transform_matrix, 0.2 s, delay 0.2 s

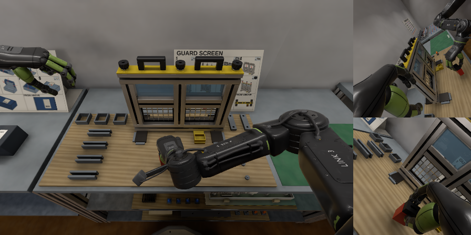R 378 43 99, 17 6 -98, 93 31 18, 21, tips 15 30 124, 24 65 125, 6 65 125, -10 42 56, -22 42 51. L 465 322 342, 12 -32 -94, -32 88 -34, 43, tips 15 -18 125, 24 -76 125, 6 -75 125, -10 -41 66, -22 -39 60. Base. Head 0 49. Camera 101 2 626, 66 0 -75, 0 -100 0
right matrix: -0.319 0.933 0.166 0.378 0.948 0.312 0.064 0.043 0.008 0.178 -0.984 0.099; gripper: 0.021; thumb: 0.015 0.030 0.124; index: 0.024 0.065 0.125; middle: 0.006 0.065 0.125; ring: -0.010 0.042 0.056; little: -0.022 0.042 0.051
left matrix: -0.940 -0.319 0.121 0.465 -0.341 0.884 -0.320 0.322 -0.005 -0.342 -0.940 0.342; gripper: 0.043; thumb: 0.015 -0.018 0.125; index: 0.024 -0.076 0.125; middle: 0.006 -0.075 0.125; ring: -0.010 -0.041 0.066; little: -0.022 -0.039 0.060
base: 0.000 0.000 0.000
head: 0.000 0.849

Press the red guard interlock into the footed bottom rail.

right matrix: -0.057 0.983 0.173 0.437 0.998 0.055 0.014 -0.026 0.004 0.173 -0.985 0.114; gripper: 0.006; thumb: 0.016 0.045 0.119; index: 0.023 0.057 0.123; middle: 0.006 0.059 0.122; little: -0.021 0.042 0.052
left ring: -0.010 -0.041 0.065; little: -0.021 -0.039 0.059
head: -0.001 0.848
